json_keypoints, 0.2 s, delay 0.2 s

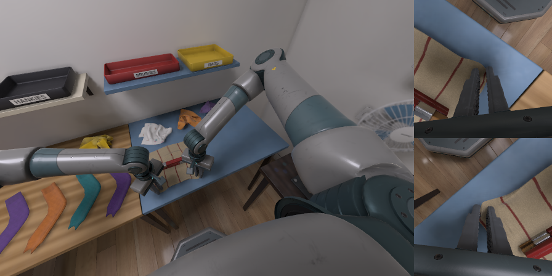R 427 -114 14, 0 0 -100, 71 71 0, 12. L 428 85 14, 0 0 -100, -71 71 0, 12. Base. Head -23 49. Camera 127 -30 651, 60 -25 -76, -38 -92 0
{"right": {"points": [426.7, -114.0, 133.6, 415.7, -125.8, 13.5, 438.6, -102.7, 13.6]}, "left": {"points": [427.8, 85.4, 133.8, 416.1, 96.5, 13.8, 439.0, 73.5, 13.9]}, "base": [0.0, 0.0, 0.000], "head": [-0.395, 0.858]}

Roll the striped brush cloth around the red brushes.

{"right": {"points": [430.5, -109.4, 131.8, 421.6, -119.0, 11.8, 440.2, -100.3, 11.9]}, "left": {"points": [431.7, 81.5, 132.6, 424.5, 88.0, 12.6, 438.6, 73.9, 12.6]}}
